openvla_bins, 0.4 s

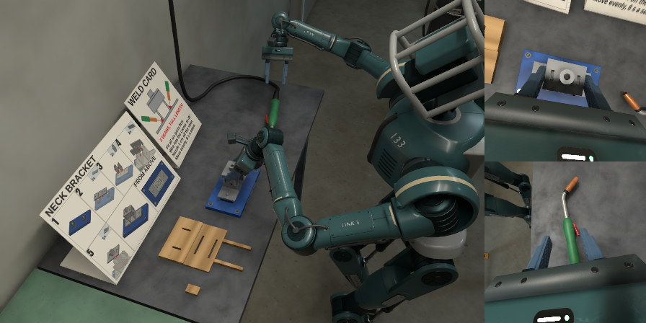R 122 -296 1588, -6 97 22, -99 -9 10, 50. L -29 24 1379, -52 43 74, 34 -69 64, 65. Base. Camera 1117, -2 -69 -72

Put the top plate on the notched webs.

128 128 128 128 128 128 116 128 132 132 128 128 128 129 128 128 128
